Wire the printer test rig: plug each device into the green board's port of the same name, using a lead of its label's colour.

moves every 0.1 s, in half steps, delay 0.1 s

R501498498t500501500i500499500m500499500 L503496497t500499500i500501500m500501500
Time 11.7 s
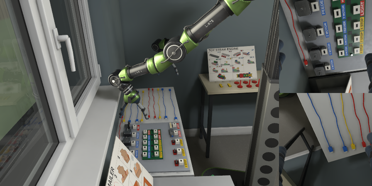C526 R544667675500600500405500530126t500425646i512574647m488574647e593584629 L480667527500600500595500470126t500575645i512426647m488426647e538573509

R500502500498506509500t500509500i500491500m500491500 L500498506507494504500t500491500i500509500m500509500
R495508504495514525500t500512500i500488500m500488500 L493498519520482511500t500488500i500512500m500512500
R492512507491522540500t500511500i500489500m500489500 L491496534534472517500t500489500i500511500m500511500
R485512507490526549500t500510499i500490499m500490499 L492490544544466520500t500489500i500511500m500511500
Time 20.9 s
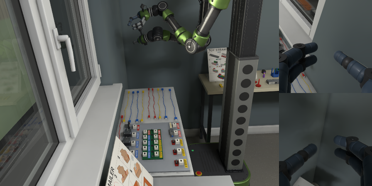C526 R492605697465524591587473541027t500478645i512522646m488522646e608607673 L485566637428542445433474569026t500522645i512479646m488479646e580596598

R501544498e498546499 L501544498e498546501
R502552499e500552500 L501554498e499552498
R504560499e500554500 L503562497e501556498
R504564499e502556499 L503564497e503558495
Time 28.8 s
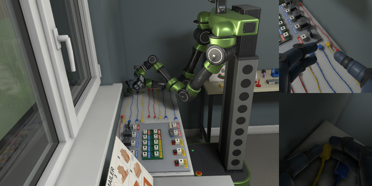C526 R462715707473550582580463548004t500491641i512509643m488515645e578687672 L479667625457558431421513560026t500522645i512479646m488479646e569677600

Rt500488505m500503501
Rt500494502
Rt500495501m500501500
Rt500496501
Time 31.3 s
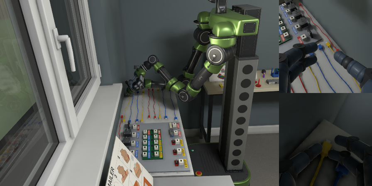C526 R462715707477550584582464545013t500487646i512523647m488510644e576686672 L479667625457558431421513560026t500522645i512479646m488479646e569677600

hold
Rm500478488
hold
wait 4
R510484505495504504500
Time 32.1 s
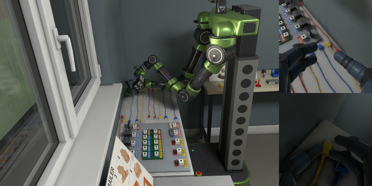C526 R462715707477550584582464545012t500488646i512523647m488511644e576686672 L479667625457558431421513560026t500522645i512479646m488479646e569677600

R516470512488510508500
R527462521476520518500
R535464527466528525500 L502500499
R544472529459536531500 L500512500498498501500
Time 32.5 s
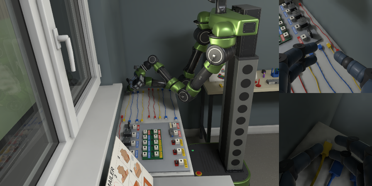C526 R467710710480559578589478539012t500488646i512523647m488511644e578687673 L479667625457558431421513560026t500522645i512479646m488479646e569677600

R546478528456538534500 L496528501496496499500
R545480526455540537500 L494546502493494498500
R545482524453540537500 L492560500493496498500
R542480521453540537500 L489572497493498496500
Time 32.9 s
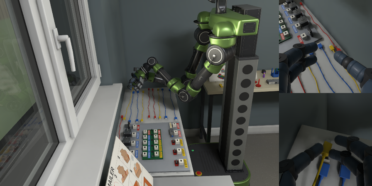C526 R473708714483573566597502523012t500488646i512523647m488511644e584689675 L478673625459556428420516558026t500522645i512479646m488479646e570677600

R541480517453540537500 L488582493494500495500
R535476512453542537500 L486588494494500493500
R532472509455542537500 L482588497493498492500
R527466507455542537500 L477578507492496488500
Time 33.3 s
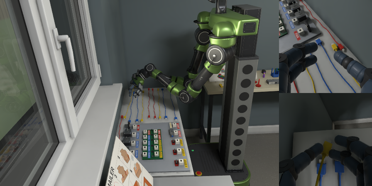C526 R479705716480585549597525496012t500488646i512523647m488511644e588690677 L475687625461554425420521557026t500522645i512479646m488479646e570678599

R525462505457544536500 L474564516490494486500
R520458502457544536500 L472546525490492486500
R518458497456546534500 L471532528490490486500
R514458492458548534500 L470526526490490488500
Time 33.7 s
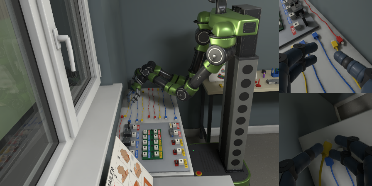C526 R482699716472590532585539465012t500488646i512523647m488511644e591690677 L471696628469552420420530551026t500522645i512479646m488479646e564672604

R513458488457550532500 L470528519491492492500
R511462482459550531500 L472534512494496495500
R512466476459550531500 L477538507499498496500
R513470473461550530500 L484540503
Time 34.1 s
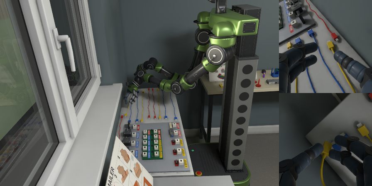C526 R484693714462591520564541434012t500488646i512523647m488511644e591690677 L466702631474550417419536547026t500522645i512479646m488479646e557664610

R513474473463548530500 L489538499
R512478476468542526500 L496534499500500500500
R510482478475534522500 L499530498
R506488486483522513500 L501520498
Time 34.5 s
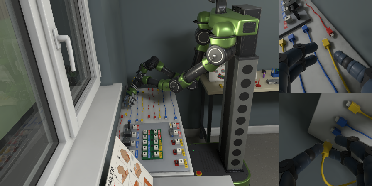C526 R485689709452587513537533413012t500488646i512523647m488511644e592691676 L464708631475550417419537546026t500522645i512479646m488479646e555662611

hold
L501502498
hold
hold
hold
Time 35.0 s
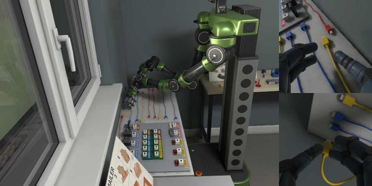C526 R485688709451586512534532411012t500488646i512523647m488511644e592691676 L464709631475550417419537546026t500522645i512479646m488479646e555661611

L497498489t500498500i500502500m500502500
L491500476t500488496i500509497m500509497
L484502459502498499500t500496499i500503499m500503499
L480504448t500487495i500511496m500511496
L481510445t500505503i500497502m500497502
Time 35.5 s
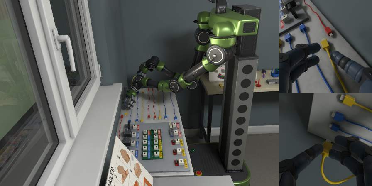C526 R485688709451586512534532411012t500488646i512523647m488511644e592691676 L462710626476550417419537546013t500515643i512485645m488485645e555663608

L487518450
L493522464t500508503
L498522478
L499518490t500501500
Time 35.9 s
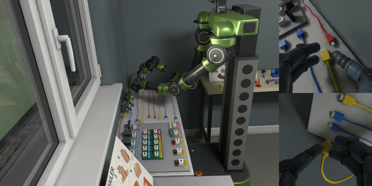C526 R485688709451586512534532411012t500488646i512523647m488511644e592691676 L460713620476550417419537546021t500520645i512482647m488482647e555666604

L500514494
hold
hold
hold
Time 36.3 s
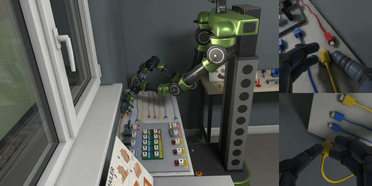C526 R486688709451586512534532411012t500488646i512523647m488511644e592691676 L459714620475550417419536546020t500519645i512482647m488482647e554665604

R501498498 Lt500500501i500495500m500509500
Lm500520492
Lt500485498i500496500m500520492
Lt500476491m500519491
Lm500519489
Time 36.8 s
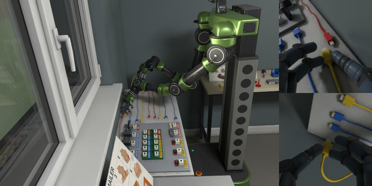C526 R486688709451586512534532411012t500488646i512523647m488511644e592691676 L459714620475550417419536546015t500516646i512477647m488492644e554665604

Lm500520489
Lt500483492m500523488
hold
hold
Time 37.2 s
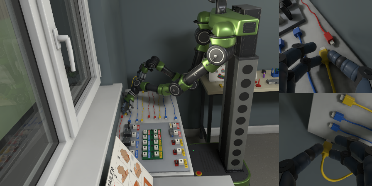C526 R486688709451586512534532411012t500488646i512523647m488511644e592691676 L460715619476550417419536546012t500512645i512477647m488489645e554665604

hold
L507486494505496503500m500524487
L512470492509490510500
R502498493 L519460486520482519500
R502496487 L527460479529474527500
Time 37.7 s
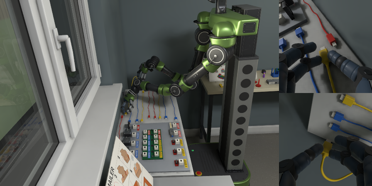C526 R485688709451586512534532411012t500488646i512523647m488511644e592691676 L461712619477553419416531544012t500512645i512477647m488489645e556668603

R502494470498500501500 L533466471538468535500
R500492450496500501500 L536470466541466538500
R497488428494498500500 L537474462543464539500
R498486409494498500500 L534472459545464539500
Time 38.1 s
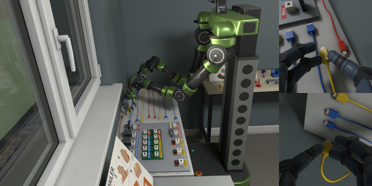C526 R485687700451586510534530411012t500488646i512523647m488511644e592691675 L467706613479568430404500529012t500512645i512477647m488489645e563675596

R496484397494496500500 L532468455547466538500
R496482389492496500500 L529464450549466538500
R495482387492496500500 L525458444549466538500
R495482385492496500500 L521450437549466538500
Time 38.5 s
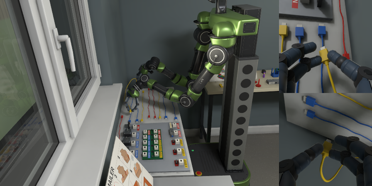C526 R484685683450587506535526410012t500488646i512523647m488511644e589690672 L471701606475581447404474507012t500512645i512477647m488489645e570682588

R495484387 L514440427549468538500
R495486385494498500500 L510430416551468537500
R497486384496498499500 L504426403550468535500
R497488384 L499424394552468533500
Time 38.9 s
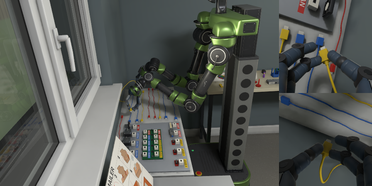C526 R483682664450587503536524410012t500488646i512523647m488511644e585689667 L472690592465587466412457479012t500512645i512477647m488489645e576686580

R497488384 L495432387550466529500
R497490384 L492440383552464526500
R497492384502500499500 L489458386551460522500
R497494386506500498500 L487472393549456519500
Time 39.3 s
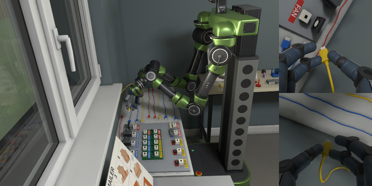C526 R483681647450587503537524410012t500488646i512523647m488511644e581687659 L471682576458589482424455453012t500512645i512477647m488489645e576687573

R499496394508502500500 L483488403548454515500
R498496404511502501500 L482500411545454512500
R501498418511504501500 L484508425540458509500
R500500431509502502500 L489512441533464507500
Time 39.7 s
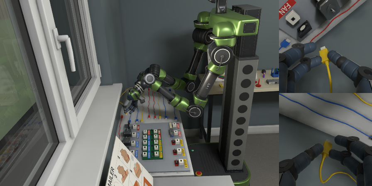C526 R482681629451586509535530411012t500488646i512523647m488511644e577684651 L467682560454589496445468423012t500512645i512477647m488489645e573687568

R501500456506502500500 L493508462522476504500
hold
hold
L502498499
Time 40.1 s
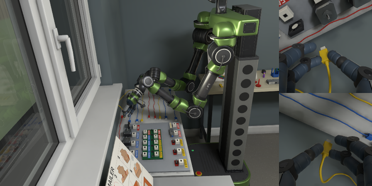C526 R482681625451586512534532412012t500488646i512523647m488511644e576682648 L466683557453588500451474417012t500512645i512477647m488489645e572686566

R502498501
hold
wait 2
R501498504 L501498504
hold
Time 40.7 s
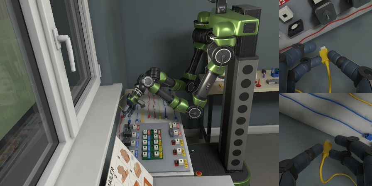C526 R482681625451586511535532412012t500488646i512523647m488511644e576682648 L466683557453589499451474417012t500512645i512477647m488489645e572686566

hold
hold
hold
L502498501 B497502500
B489506500
